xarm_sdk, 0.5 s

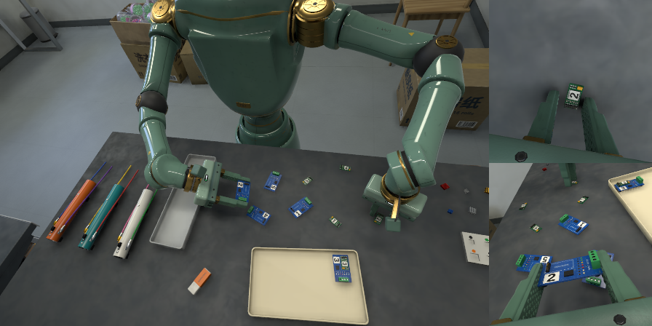R 547 169 70, -23 85 -48, 97 26 -1, 59. L 484 508 12, 1 0 -100, -27 -96 0, 28. Camera 820 384 664, -49 -34 -80, -36 92 -17
right.set_servo_cartesian([546.9, 168.6, 70.2, -178.7, -61.6, 103.7])
right.set_gripper_position(457)
left.set_servo_cartesian([483.6, 508.1, 12.2, -179.7, -0.2, -15.9])
left.set_gripper_position(214)

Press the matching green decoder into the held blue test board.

right.set_servo_cartesian([547.4, 168.5, 69.8, -178.6, -61.7, 103.7])
right.set_gripper_position(380)
left.set_servo_cartesian([483.3, 507.0, 11.4, -179.8, -0.3, -15.9])
left.set_gripper_position(3)
